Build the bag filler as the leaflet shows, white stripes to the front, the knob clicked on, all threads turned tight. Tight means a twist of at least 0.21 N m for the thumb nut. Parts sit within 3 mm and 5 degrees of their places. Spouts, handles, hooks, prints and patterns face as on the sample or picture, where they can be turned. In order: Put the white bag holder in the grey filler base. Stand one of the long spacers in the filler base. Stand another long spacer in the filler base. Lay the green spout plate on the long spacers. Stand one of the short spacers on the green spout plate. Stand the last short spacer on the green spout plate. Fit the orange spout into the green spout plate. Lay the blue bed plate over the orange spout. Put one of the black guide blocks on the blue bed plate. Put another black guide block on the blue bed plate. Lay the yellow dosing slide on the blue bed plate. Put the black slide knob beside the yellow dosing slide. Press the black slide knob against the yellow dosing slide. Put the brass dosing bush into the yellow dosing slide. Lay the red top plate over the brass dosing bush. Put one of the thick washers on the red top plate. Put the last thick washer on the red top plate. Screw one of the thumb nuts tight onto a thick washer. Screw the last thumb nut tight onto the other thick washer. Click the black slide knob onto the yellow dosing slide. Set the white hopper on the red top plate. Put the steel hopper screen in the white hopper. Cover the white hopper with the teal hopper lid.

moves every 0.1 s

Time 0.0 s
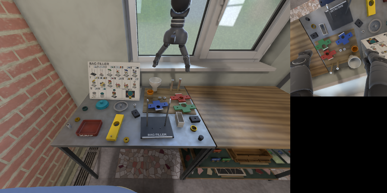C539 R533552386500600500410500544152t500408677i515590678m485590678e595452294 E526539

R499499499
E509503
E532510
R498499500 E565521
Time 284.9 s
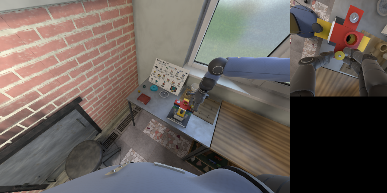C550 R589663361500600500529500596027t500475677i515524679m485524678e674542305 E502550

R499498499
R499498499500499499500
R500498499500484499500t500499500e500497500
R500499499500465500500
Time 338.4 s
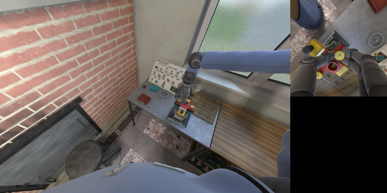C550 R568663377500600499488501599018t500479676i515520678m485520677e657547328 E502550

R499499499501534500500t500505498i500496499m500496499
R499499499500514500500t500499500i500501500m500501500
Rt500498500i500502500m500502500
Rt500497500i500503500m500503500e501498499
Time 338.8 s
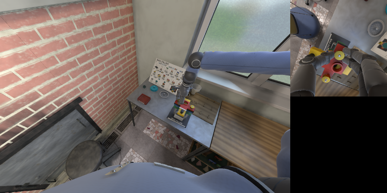C550 R568663377500600500518500598022t500477676i515521678m485521678e658549328 E502550

Rt500497500i500504500m500504500
R499498499
Rt500498500i500503500m500502500
R499498499500499500500m500501500
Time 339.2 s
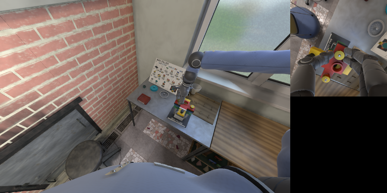C550 R568663377500600500518500598028t500474677i515525678m485525678e657547328 E502550

R499499499500484500500t500499500m500501500
R500499499500464500500
R500499499500453499500e501494500
R500498500501451499500
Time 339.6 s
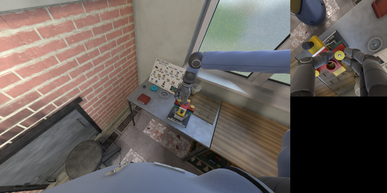C550 R568663377500600500467500594030t500473677i515526678m485525678e657547328 E502550

R500498500501450500500
R500499499500450500500e501497498
R500498500500451500500
R499498501500451499500e499495501
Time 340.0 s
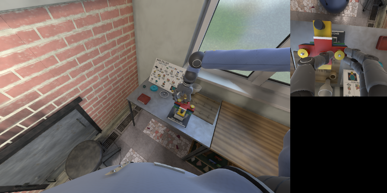C550 R568662378500600500413500549029t500474676i515526678m485525678e657544328 E502550

R499498501500451499500
R499499500500450499500t500499500e499495501
R499499500500451500500
R498499500500450500500e500493500
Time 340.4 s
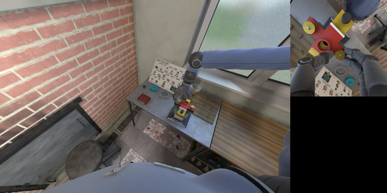C550 R569663378500600500401500488030t500473676i515526678m485525678e657542329 E502550

R498499500500450500500
R498498500500451499500
R497498500500450499500e497494503
R497498500500451500500
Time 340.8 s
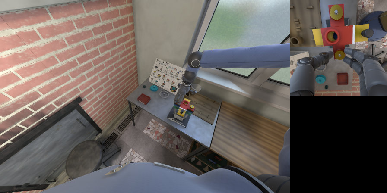C550 R568663378500600500434500425030t500473676i515526678m485525678e655539330 E502550

R498498499500450500500
R498499498501451500500e500495499
R498499499501451500500
R498499499500451499500
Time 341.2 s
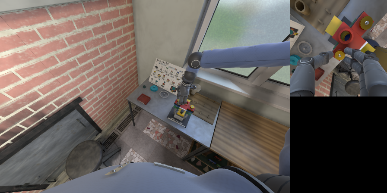C550 R568663379500600500509500400030t500473676i515526678m485525678e654536330 E502550

R497498499500450499500e496493503
R497498498500450500500
R498498498500451500500
R499498498500451500500e500494499
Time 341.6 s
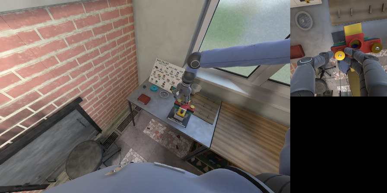C550 R567663378500600500573500431030t500473676i515526678m485525678e653534331 E502550

R498498498500450500500
R498499497500450500500e497493501
R499499497500451500500
R499498498500451500500
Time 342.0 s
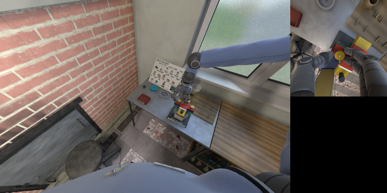C550 R567663378500600500600500497030t500473676i515526678m485525678e652530332 E502550

R499498498500451500500e500493499
R500499498500451499500
R500499498501451499500
R499498498500450500500i500499500e498493500
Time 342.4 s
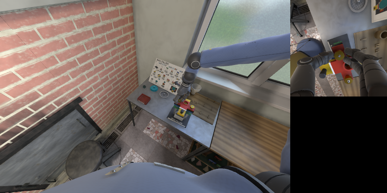C550 R567663377500600500582500557030t500473676i515526678m485525678e651526332 E502550

R500498498500464500500t500504500i500495500m500496500
R499498499500483500500
Rt500504500i500495500
R499499499t500504500i500495500m500496500
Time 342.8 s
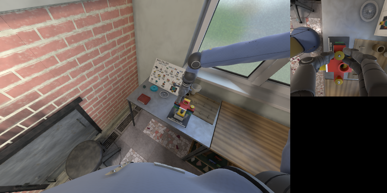C550 R567663377500600500559500581022t500477676i515521678m485522678e650524332 E502550

Rt500499500i500495500m500496500
Rt500501500i500499500m500501500
Rt500506498i500496498m500497499
Rt500512496i500492497m500493498
Rt500515495i500489496m500490497
hold
Rt500514495i500488496m500490497
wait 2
R499498499500520500500i500489496
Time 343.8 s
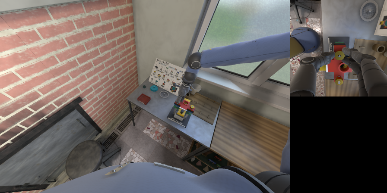C550 R567663377500600500559500581018t500479676i515519678m485520678e650525332 E502550

R498499499500540500500e503508499
R498499500500549500500
R498498500500549500500
R498499500500550500500e505510498
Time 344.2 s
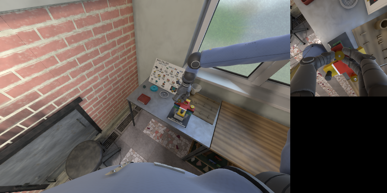C550 R567663377500600500596500529018t500479676i515519678m485520678e651528332 E502550

R499499500500549500500
R499499500500550500500e504508498
R499499500500550500500
R499498500500550500500
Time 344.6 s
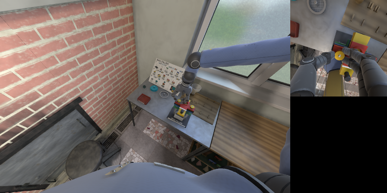C550 R567663378500600500594500466018t500479676i515519678m485520678e652531332 E502550

R499499500501549500500e505509497
R499499500501549500500
R499498500500549500500
R499499500500549500500e505508497
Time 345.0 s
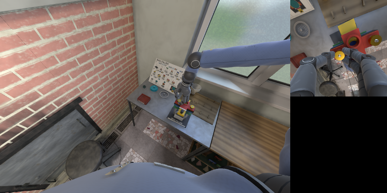C550 R567663378500600500548500412018t500479676i515519678m485520678e653535331 E502550

R499499500500549500500
R499498500500550500500e503507498
R499499500500549500500
R499499499501550500500
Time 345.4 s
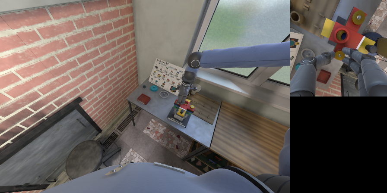C550 R568664379500600499470499405018t500479676i515520678m485520678e654538331 E502550

R500499499501549500500e506508495
R499499499501549500500
R499498499500549500500m500489496e502506498
R499499499500550500500
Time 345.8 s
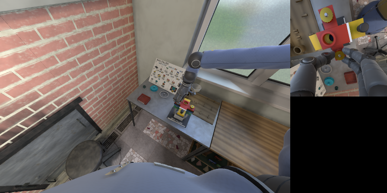C550 R568663378500600500414500448018t500479676i515520678m485520678e655540330 E502550

R499499499500550500500
R499498499501550500500e505506496
R499499499501549500500
R499499499500549500500
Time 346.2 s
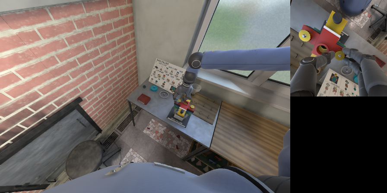C550 R569664378500600500402500518018t500479676i515519678m485520678e657543329 E502550

R499498499500549500500e502507498
R499499499500549500500
R498499499501549500500e504504497
R498498499501549500500
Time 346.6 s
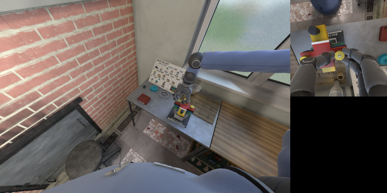C550 R568664377500600500431500573018t500479676i515519678m485520678e657546328 E502550

R499499499500550500500
R498499499500550500500e503507498
R498499499500548500500t500511496i500490497m500491497
R499499499500533500500t500505499i500496499m500496499
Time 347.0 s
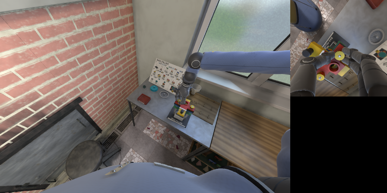C550 R568664377500600500505500600018t500479676i515519678m485520678e657548328 E502550

R500499499500514500500t500499500i500501500m500501500
Rt500498500i500502500m500502500
R499499499t500497500i500503500m500503500
Rt500497500i500504500m500504500
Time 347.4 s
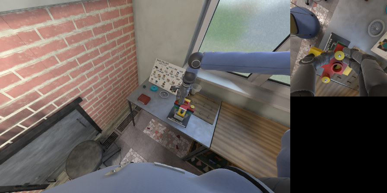C550 R568664377500600500518500598023t500476677i515522678m485522678e658549328 E502550

Rt500497500
hold
Ri500502500
Rm500501500
R499498499500499500500
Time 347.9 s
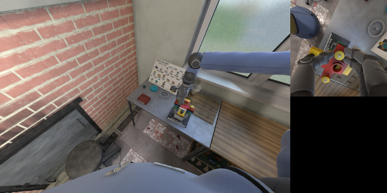C550 R568664377500600500517500598030t500473677i515525678m485525678e657549328 E502550

R500498499500484500500
R500499499500465500500e501494499
R500499499500453500500
R500498500501451499500
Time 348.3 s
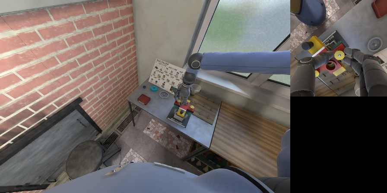C550 R568665377500600500476500597030t500473677i515526678m485526678e657548328 E502550

R500499500501450499500
R500498500500450500500e500495499
R499498500500451500500t500499500
R499498500500451500500e499494500
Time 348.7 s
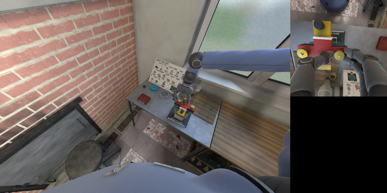C550 R568663378500600500412500548030t500474676i515526678m485526678e657544328 E502550

R500498501500451499500
R499499500500451499500
R498499500500451500500e498497501
R498499500500450500500
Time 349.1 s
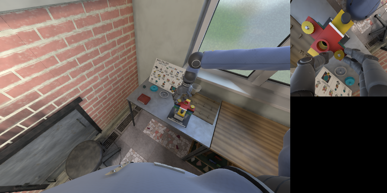C550 R568663378500600500402500479031t500473677i515526678m485526678e656542329 E502550

R498498500500450500500e500493500
R498499499500451499500
R498498500500451499500
R498498500500451500500e498494501
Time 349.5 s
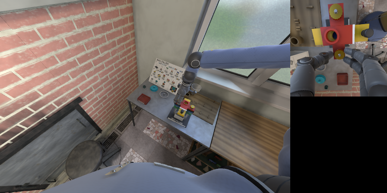C550 R568663378500600500442500419031t500472677i515526678m485526678e655539330 E502550

R498498500500451500500
R498499499501452500500
R498499498500451500500e498495501
R498499498500450500500
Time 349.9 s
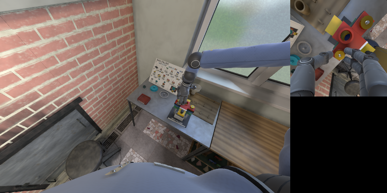C550 R568664378500600500510500400031t500472677i515526678m485526678e654537331 E502550

R497498499500451500500
R497499498500451500500e498494501
R498498498501451500500
R498498498501450500500
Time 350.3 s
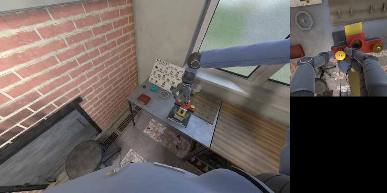C550 R567664378500600500566500425031t500472677i515526678m485526678e653533331 E502550

R499498498500450499500e498493501
R499499498500451499500
R498498498500451500500e498491500
R499499497500451500500
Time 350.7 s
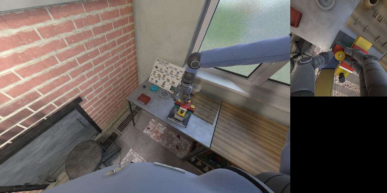C550 R567664378500600500599500488031t500472677i515526678m485526678e652530332 E502550

R499498498500450500500
R500499497500450499500
R500498498500451500500e498493500
R499498498500451500500t500501500i500499500m500499500
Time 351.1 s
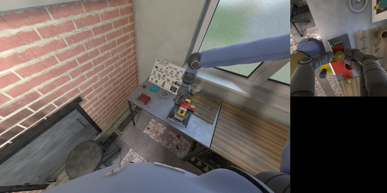C550 R567663377500600500577500564031t500472677i515526678m485526678e651526332 E502550

R499498499500463500500t500505500i500495500m500495500
R499499499500483500500
Rt500505500i500495500m500495500
Rt500505500i500495500m500501500
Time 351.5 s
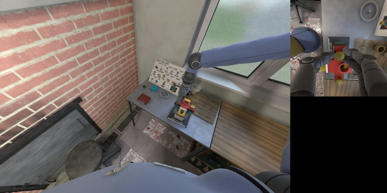C550 R567663377500600500559500581022t500477677i515521678m485522678e650525332 E502550

Rt500499500i500495500
Rt500501500i500499500m500499500
Rt500506498i500496498m500493498
Rt500512496i500493497m500490497
Rt500510496m500492497
Rt500511496i500493497m500492497
hold
Ri500493497
Rt500511496i500492498m500491498
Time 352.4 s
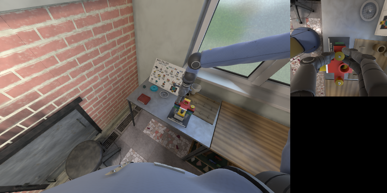C550 R567664377500600500559500580019t500479676i515519678m485522678e650525332 E502550

R499498499500512500500t500520492i500486495m500484495
R498498499500531500500t500530485i500477491m500476491e501505500
R498498499500545500500t500531484i500477490m500475490
R498498500500549500500t500531483i500476489m500474489
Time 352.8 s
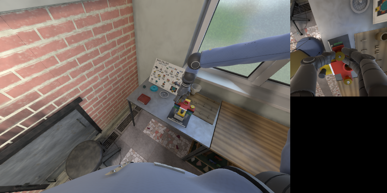C550 R567664377500600500580500560016t500480676i515517678m485521678e651527332 E502550

R499498499500550500500t500534481i500473487m500470487e504510498
R499498499500549500500t500537478i500470485m500467485
R498498499500550500500
R498498499500550500500t500537479e504509498
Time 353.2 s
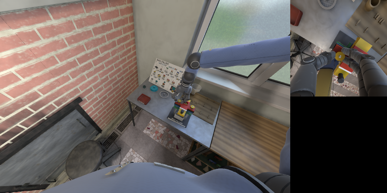C550 R567664378500600500600500492016t500481675i515517677m485521678e652531332 E502550

R498498499500549500500
R498498499500549501500e504508497
R498498499501549501500
R498498498501550501500
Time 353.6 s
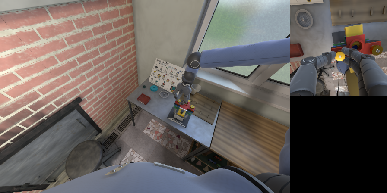C550 R567664378500600500563500422016t500481675i515517677m485521678e652533331 E502550

R498498498500550501500e505509496
R497498499500549500500
R497498499500549500500
R497498499501550501500e506509495
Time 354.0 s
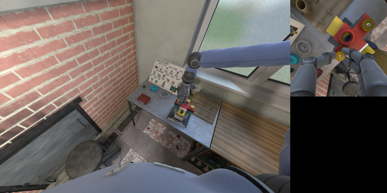C550 R568664378501600500505499400016t500481675i515517677m485521678e653536331 E502550

R497498499501550501500
R497498499501549500500
R497498500500549500500e503508498
R496498500500550500500
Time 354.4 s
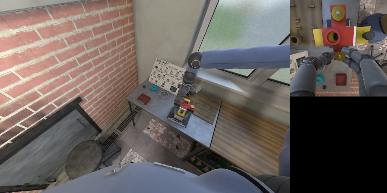C550 R569664378500600499430500428015t500481675i515517677m485521678e655540330 E502550

R496498500501550500500
R497498500501549500500e505506496
R497498500501550500500
R497498500501550500500
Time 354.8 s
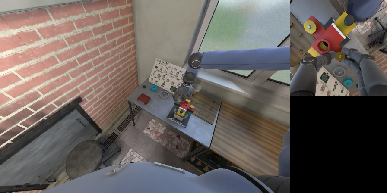C550 R569664378500600499400500492015t500481675i515517677m485521678e656542329 E502550

R497498501501550500500e502507498
R498498501501550500500
R498498501500550500500
R498498501500549500500e504507497
